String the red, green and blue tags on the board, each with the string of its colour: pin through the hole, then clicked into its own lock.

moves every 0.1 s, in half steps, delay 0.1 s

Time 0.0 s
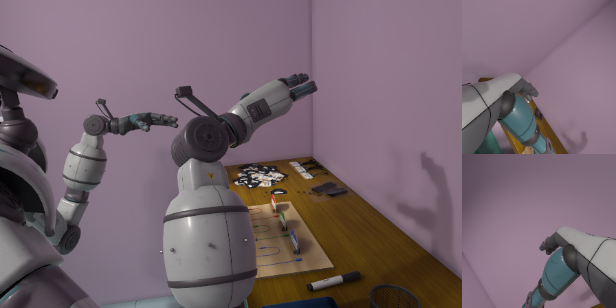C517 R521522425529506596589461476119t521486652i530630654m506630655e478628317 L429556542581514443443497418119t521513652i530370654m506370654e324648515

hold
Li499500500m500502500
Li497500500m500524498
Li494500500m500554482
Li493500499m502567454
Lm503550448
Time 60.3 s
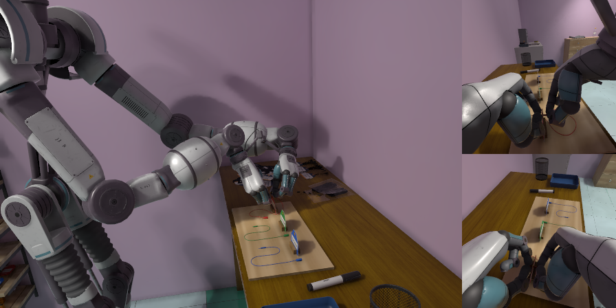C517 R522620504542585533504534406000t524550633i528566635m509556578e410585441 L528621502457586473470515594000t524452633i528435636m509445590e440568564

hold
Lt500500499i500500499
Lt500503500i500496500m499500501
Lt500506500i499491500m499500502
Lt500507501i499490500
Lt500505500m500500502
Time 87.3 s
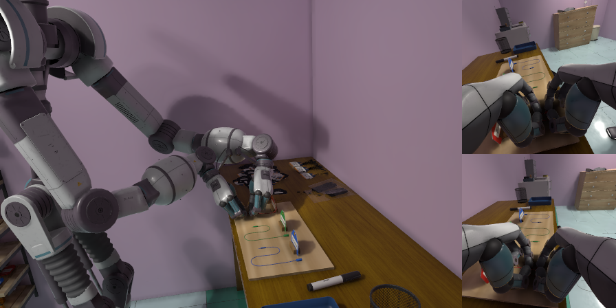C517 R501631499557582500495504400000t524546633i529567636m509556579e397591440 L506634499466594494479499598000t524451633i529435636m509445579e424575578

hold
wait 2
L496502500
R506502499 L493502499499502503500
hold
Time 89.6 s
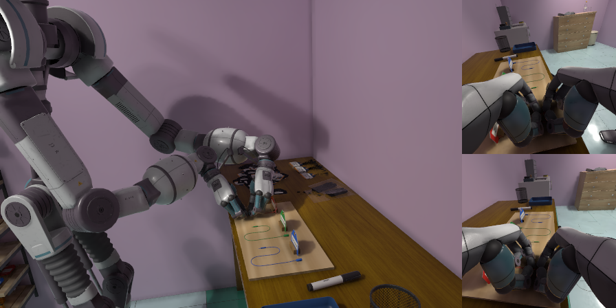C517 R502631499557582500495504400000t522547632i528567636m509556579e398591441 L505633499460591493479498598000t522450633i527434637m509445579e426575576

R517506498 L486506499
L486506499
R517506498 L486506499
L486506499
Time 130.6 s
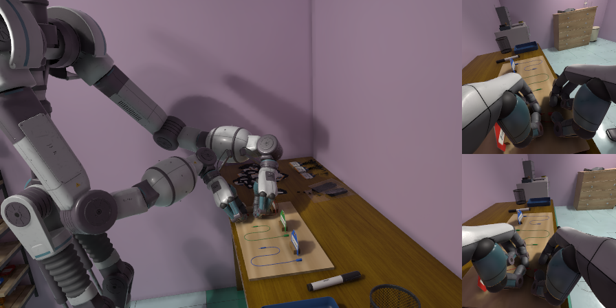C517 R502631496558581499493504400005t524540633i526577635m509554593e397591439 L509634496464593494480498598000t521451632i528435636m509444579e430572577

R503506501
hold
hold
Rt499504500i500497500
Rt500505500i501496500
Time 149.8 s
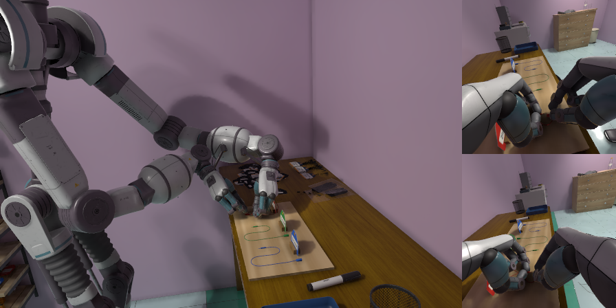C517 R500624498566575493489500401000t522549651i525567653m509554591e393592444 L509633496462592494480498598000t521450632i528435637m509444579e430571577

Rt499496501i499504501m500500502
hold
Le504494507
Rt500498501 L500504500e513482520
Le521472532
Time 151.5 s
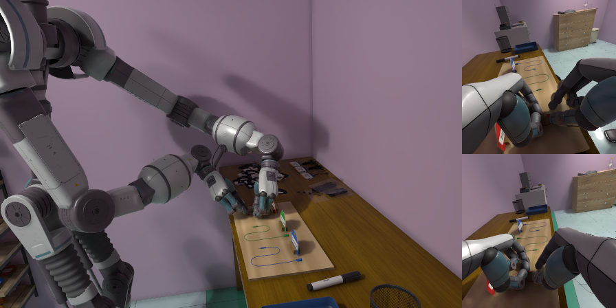C517 R500625498566575493489500401000t521545653i524572655m509554593e393592444 L510634496462592494480498598000t521450632i528435636m509444579e444552591

R503502501500504496500
R502506504500506496500
R502508504500506496500e507498510
R505508504498504496500e514496501
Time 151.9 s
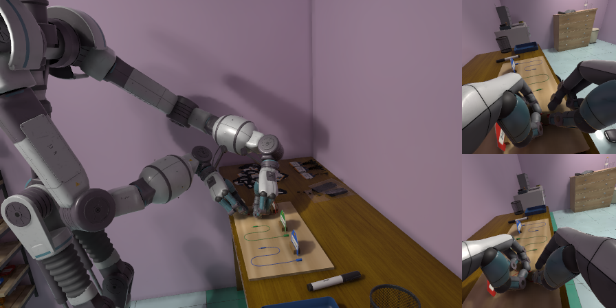C517 R501625499568573490486500401000t521545653i524572655m509554593e393592446 L510634496462592494480498598000t521450632i528435636m509444579e443552591

R504510503499502498500e515496494
R501510502e509498495
R500510500
R501512497
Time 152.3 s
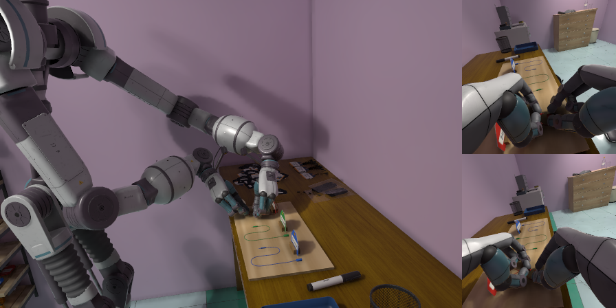C517 R501626499569572489485500401000t523546653i524572655m509554593e395591446 L510634496462592494480498598000t521450632i528435636m509444579e444553591

R504512498t497498500
hold
Rt495498500
Rt495497500
Rt496498500
Rt497503499i501496499m500500499
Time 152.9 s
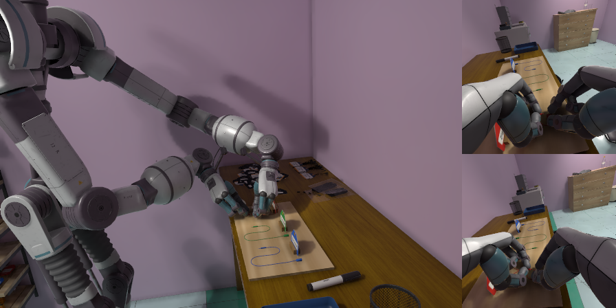C517 R501627499569571489485500401000t524546653i524572655m509554593e395591446 L509634496462592494480498598000t521450632i528435636m509444579e444553591

R503506496t498509497i501491497m500500496
R504502495t499515495i503486495
R503500494i502489496m500500496
Rt499506498i501495498m500500496
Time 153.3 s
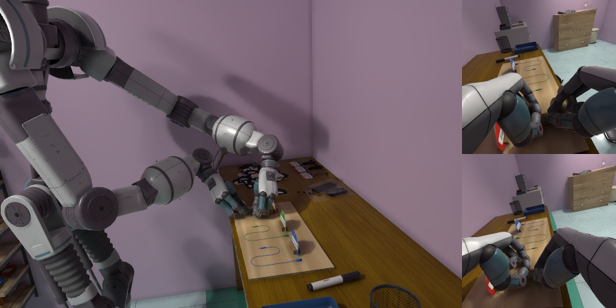C517 R501627499569572489485500401000t524551651i526565653m509554589e395591445 L509634496462592494480498598000t521450632i528435636m509444579e444553591

Rt498501500i499499500m500500496
Rt498493502i499505502m500500505
Ri500501502
hold
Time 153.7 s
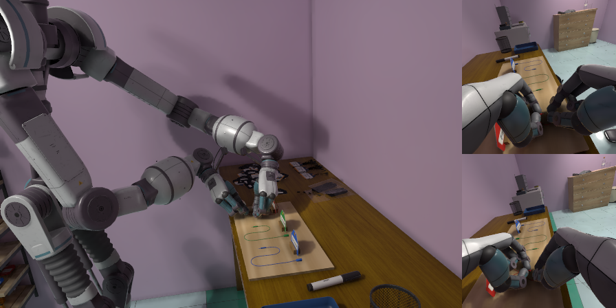C517 R501627499569572489485500401000t523549652i525568654m509554589e395591445 L509634496462592494480498598000t521450632i528435636m509444579e443553591

Ri500496500
Ri500495500m500500501
Ri500495500
Ri500496499
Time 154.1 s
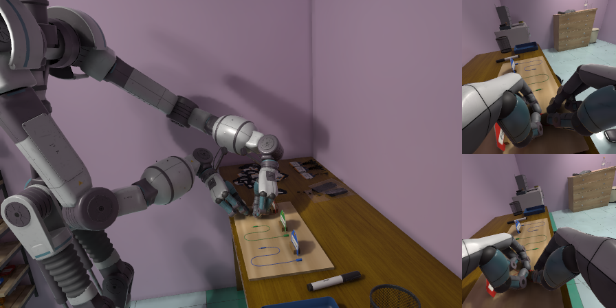C517 R501626499569572489484500401000t523546653i525566655m509554593e395591445 L509634496462592494480498598000t521450632i528435636m509444579e443553591

Rt498501500i500498499
Rt499509498i501491497m500500497
R500500500t500516496i502487495m500499496 L500500500
Rt500518494i503485494
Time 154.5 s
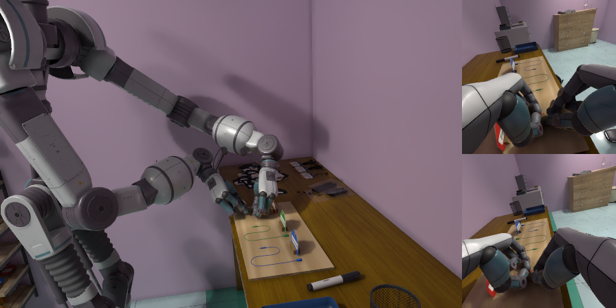C517 R501626499569572489485500401000t523546653i526561654m509554592e395591445 L509634496462592494480498598000t521450632i528435636m509444579e443553591

R502502499t500518494i502487494m500500496
Rm500500496
Ri502483493m500500496
Rt501514496i503485495m500500496 L500502500t506481489i504520485m500500499
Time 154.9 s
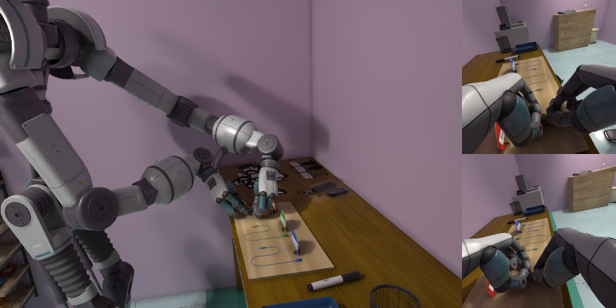C517 R501626499569572489485500401000t522549653i525563654m509554586e395591445 L509633496462592494480498598000t521450632i528435637m509444579e444553592

R500500500m500500496 Lt506485492i504517488m500499497
R498498501i503484494m500500496 Lt505489494i503513491
R497498499t501517494i502484493m500500496 Lt505491495i502512492m500500499
R496498500499502498500t501518494i502483493m500501497 Lm500501501
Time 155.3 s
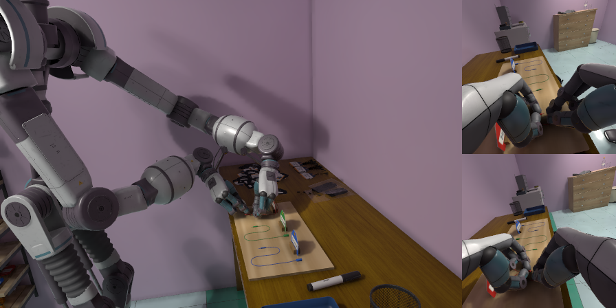C517 R501626499569572489485500401000t522547653i527561654m509554582e395591445 L509633496462592494480498598000t521451632i528435637m509443576e444553591

R495498498
R493500499499504498500i502486494m500502499
Rt501512496i502490496
R496502500t501514496i502488496m500500501
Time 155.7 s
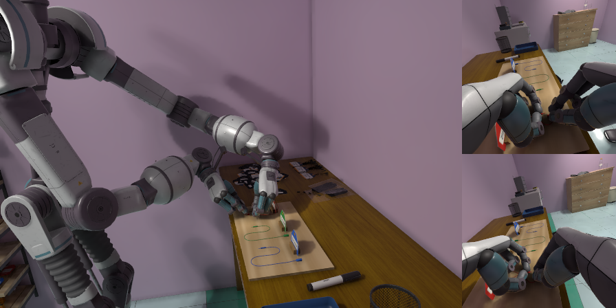C517 R500626498569571487482500402000t522549653i525563655m509555579e395592445 L510633496462592494480498598000t523451633i530436636m509444577e444553591

Rt501513496m500500499
Rt500504498i501495498m500501497
Rt500501499i501498499m500500499
Rm500499504
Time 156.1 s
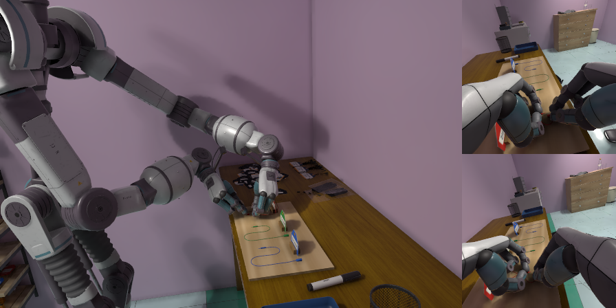C517 R500626498569571487482500402000t521549653i525564655m509556577e394592446 L509633496462592494480498598000t523451633i531436636m509444577e444553591

Rt500502499i501498500m500499506
R500500500501500497500m500499506 L500500500501500497500
L501498502500500496500
R498502501499500498500 L499498503501498493500
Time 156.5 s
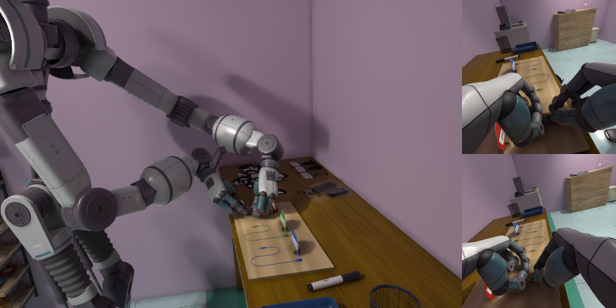C517 R500626498570570487482500402000t521548653i526565655m509555583e394592446 L510633496463593494480498598000t523451633i531436636m509444577e443553592

R498502501498500496500i500498499m500500501 L499498503501498493500
R498502501500500496500 L499498503500500491500
R499502498500500496500 L502500504500500491500
R500502500500500496500 L499500503500500491500
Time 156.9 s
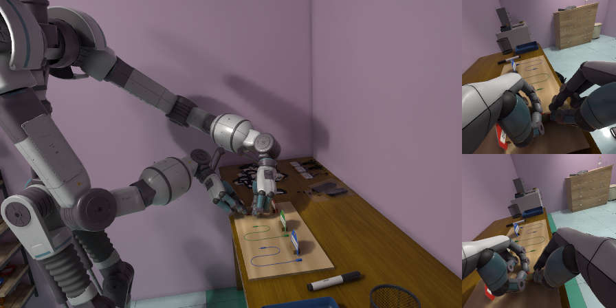C517 R500626498572568487482500402000t521548653i526565655m509554585e394592445 L510633497469595494479499598000t523451633i531436636m509444577e442552594

R500502500499500494500e489504508 L499500503502498490500
R498502501 L499500503502498490500
R498502501498500496500 L499500503501500493500
R500500500498500496500 L499502503499500494500
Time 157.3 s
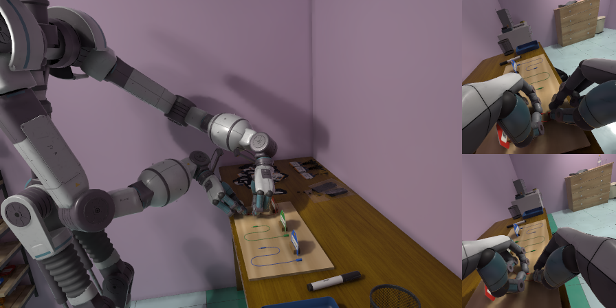C517 R499626498574566487482500402000t521548653i526565655m509554585e392592446 L510633497475597495478500598000t523451633i531436636m509444577e440552597

L500502500500500496500
R500502500501500497500
Ri500497499
hold
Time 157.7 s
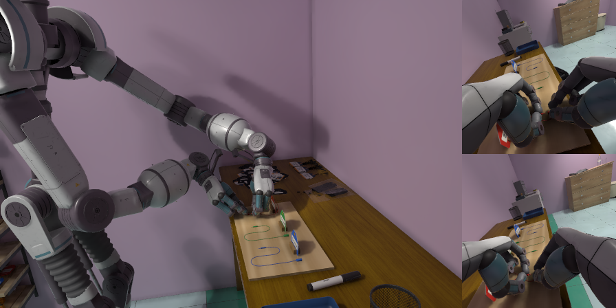C517 R500626498576564486482500402000t521548653i526565655m509554585e392593446 L510633498478597495478500598000t523451633i531436636m509444577e439552599

hold
L500500500499500498500
R500502500499500498500 L498500501497500495500
R499506498498500496500 L499500503494500494500
R497506499498500496500 L498500501494500494500
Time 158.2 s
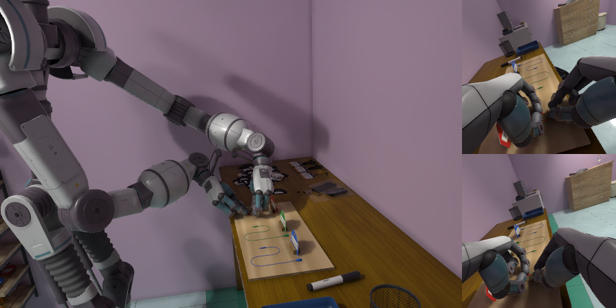C517 R500626498576564486482500402000t521548653i525565655m509554585e392593446 L510633498479598494478501598000t523451633i531436636m509444577e439552599

R498506501500500496500t500508497i501492497m500500501 L498498501494500494500
R500508500500500496500t501522492i504478491 L498500501494500494500
R500510500498500496500t504535484i507465482m500500498 L499502503494502494500
R499512498498500496500t504536483i508462479m500500496 L498502501494502494500
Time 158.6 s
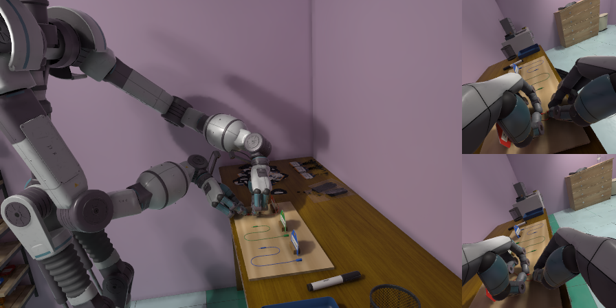C517 R499627498578561486482500402000t522549652i525564654m509554585e391593446 L510633498484598490479506598000t523451633i531436636m509444577e436553601

R499512498t503532486i507466482 L500502500494500494500
R501514497499500498500t502527488i506470485m500501497
Rt502524491i505474488m500501499 L500502500499500498500
R501512497t501519493i504478490
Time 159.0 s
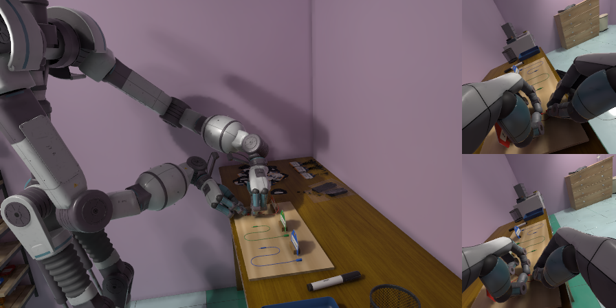C517 R499627499580558486482501402000t523550652i525563655m509555581e391593446 L510634498488598487480510597000t523451633i531436636m509444577e434554602

Rt500515495i503482493m500500502
Rt499510497i502487495m500499503
Rt498506498i501492497m500499504
Rt498505498m500499504
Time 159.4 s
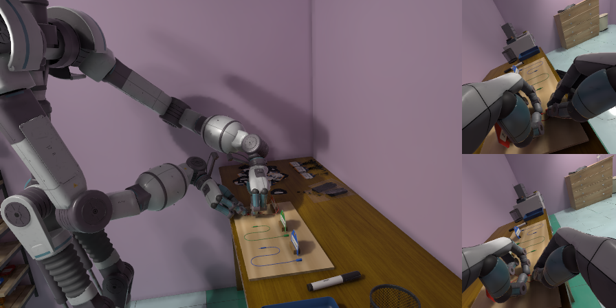C517 R499627498580558486482501402000t523549653i525563655m509555583e390593446 L509634498488598487480510597000t523451633i531436636m509444577e434555603

Rm500500504 L504498500
hold
Rt498506499m500500502
hold
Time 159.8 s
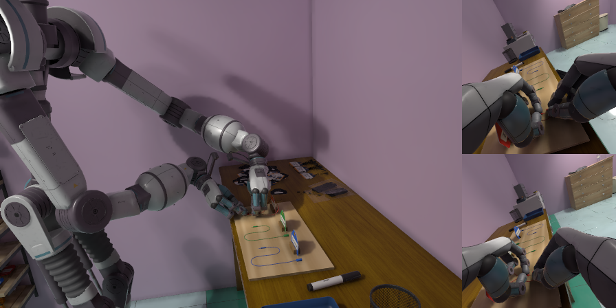C517 R499627498580558486482500402000t524549653i525564655m509554588e390593446 L510633498488598487480510597000t523451633i531436636m509444577e434554603

hold
hold
R504504498 L504498498
R503498496
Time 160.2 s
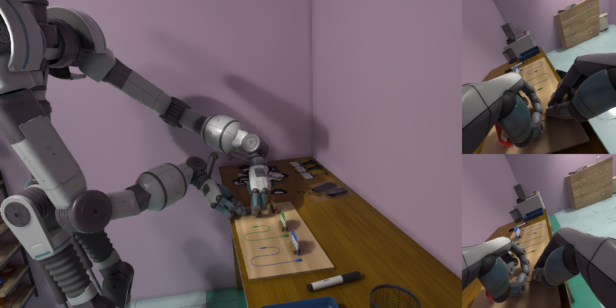C517 R499627498580558486482500402000t523549653i525564655m509554588e390593446 L510633498488598487480510597000t523451633i531436636m509444577e434554603

R504496498 L504496498
R505498497 L501498497
R505500497t500507498i501493498 L501500497
R505504497t502507498i501493498
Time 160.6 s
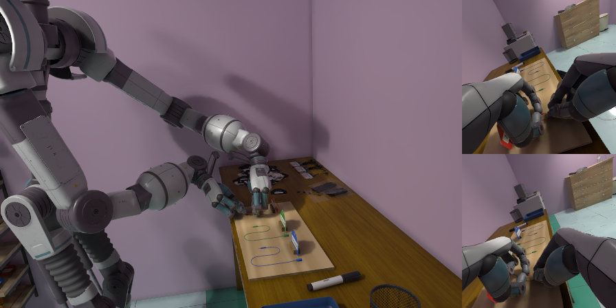C517 R500626498580559486482500402000t520549653i526561654m509554588e391593445 L510633497488598487480510597000t523451633i531436636m509444577e434554603

R504508498t502508497i501491497m500500499 L499504498
R502510499 L499504498
R500514500t502509497i502489496
R500516500t502510497i502488496m500500499
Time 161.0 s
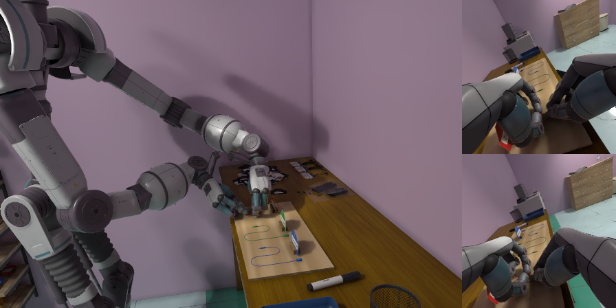C517 R500626498580558486482500402000t520550653i525562654m509554588e391593445 L510633497488598487480510597000t523451633i531436636m509444577e434554602

Rt502511497i502487495
R502516499t502512496i503486494
R503516501t502514496i503484494m500500499
Rt502515495
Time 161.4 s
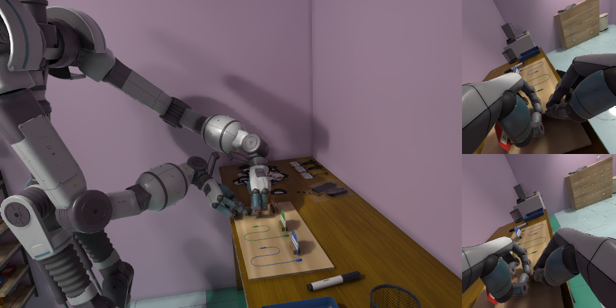C517 R500627497580558486482501402000t522549653i527562654m509554587e391593445 L510633497488598487480510597000t523451633i531436636m509444577e434555602

Rt501516495i501483493
R504514500502504504500t501516494i501482492m500500499e513496502 L503500501497500499500
R504514500505508504500t501517494i501481492e520494503 L503502501496500500500
R504514500506510503500t501517493i501479491e521492505 L503502501493500499500
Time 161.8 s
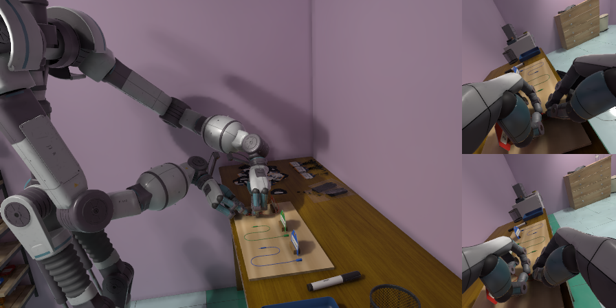C517 R500627498580559485480502402000t522550653i527563655m509554586e391593446 L510633497488598486480511597000t523451633i531436636m509444577e434555602

R503516501507510505500t502518493i504478491m500500499e516494509 L503502501493500499500
R503516501509512504500t502519493i504477490e517494511 L503500501493500499500
R504516503509512504500t502520493i504477490e517494511 L503502501493500499500
R504514503507510505500t502521492i504476489m500501499e516494509
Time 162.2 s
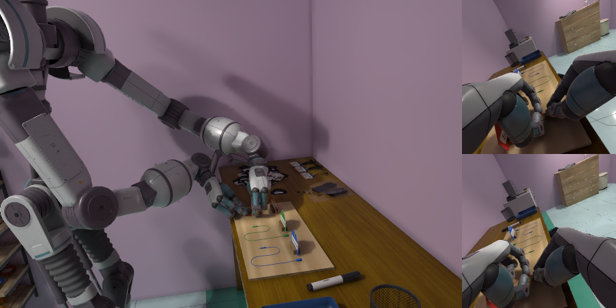C517 R500627498578560483473508404000t522550653i526563655m509554585e395591446 L510633497489598481480516597000t523451633i531436636m509444577e432556602

R505514502507508505500t502522491i503475488e515494508 L503500501496500500500
R505514502t502523491i503474488m500500499e510496506
Ri503473487m500500499e506498506
R503514501499502503500t503524491i504472487
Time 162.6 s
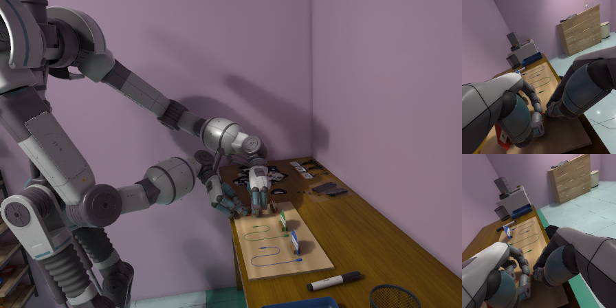C517 R500627498577562482468512406000t522551652i527563655m509555584e397590447 L510633496489597478480519596000t523451633i531436636m509444577e431557602

Rt503525490i504471486m500500499
R503516501499500503500i505470485m500500499
R503516501t504526489 L503502501
Rt504527488i506468484m500500499
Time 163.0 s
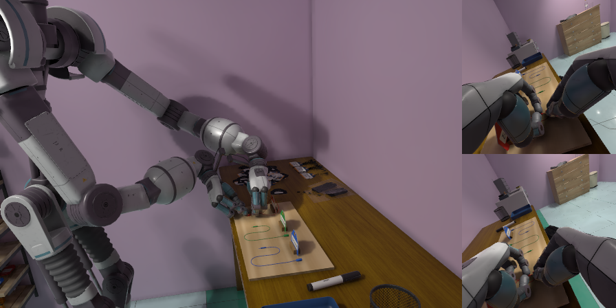C517 R500627498576561481467511406000t521551653i526563655m509555582e398590448 L510633496489597478480519596000t523451633i531436636m509444577e431557602

Rt504528488
Rt504529487i506467483m500500499 L503504501
Rt505530486i507466482
Ri507465482m500501499
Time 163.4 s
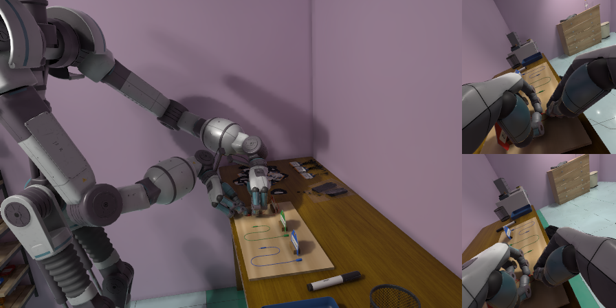C517 R500627498577561481467511406000t521551653i526563655m509555582e398590448 L510633496489597478480519596000t523451633i531436636m509444577e431557602

Rt505531485i507464481
Rt505532485m500500499
Rt505533484i507463480m500500499
Ri507462479
Rt505534483m500500499
